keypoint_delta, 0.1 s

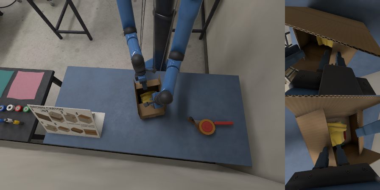R -38 905 398, 15 92 -35, 14 -37 -92, 27. L 13 911 281, -30 93 19, 15 25 -96, 24. Base. Camera 1067, -6 94 34, 100 6 0

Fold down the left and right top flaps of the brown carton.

R504507491500500501498505509 L499509495495497514497496505
